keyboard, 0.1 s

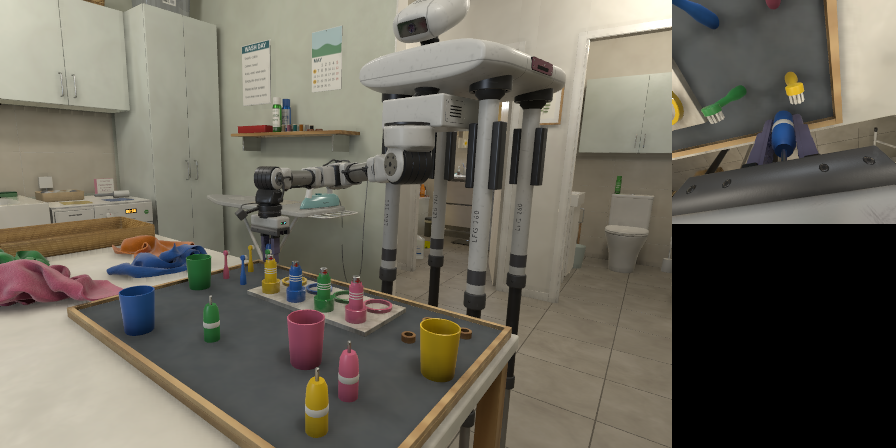R -179 289 1065, 1 100 0, -77 1 64, 26. Base. Camera 333, 0 17 98, 100 -2 0

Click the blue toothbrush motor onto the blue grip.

> d1 r17 s4 x25
